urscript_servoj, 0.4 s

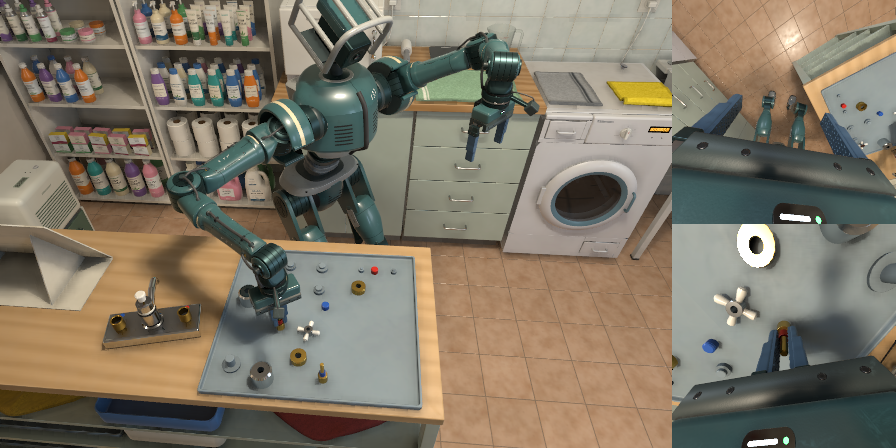R joints 56 86 -62 96 87 -85 24, 384 -507 906, 0 0 -100, -25 -97 0, 13. L joints 122 18 -96 69 -63 104 -127, 494 86 1191, 0 0 -100, 0 -100 0, 110. Torso joints 383. Base. Camera 995 -834 1837, -56 48 -68, 66 75 -2
servoj([0.9826, 1.5056, -1.0862, 1.6817, 1.5208, -1.4749, 0.4236]) # right
rq_move(226) # right
servoj([2.1303, 0.3136, -1.6779, 1.2051, -1.0927, 1.8214, -2.2176]) # left
rq_move(0) # left
set_torso([0.383])
set_base([0.000, 0.000, 0.0000])

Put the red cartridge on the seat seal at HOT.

servoj([1.0739, 1.6678, -1.1157, 1.6985, 1.6156, -1.5266, 0.3761]) # right
rq_move(255) # right
servoj([2.1329, 0.3110, -1.6768, 1.1988, -1.0914, 1.8257, -2.2201]) # left
set_torso([0.381])
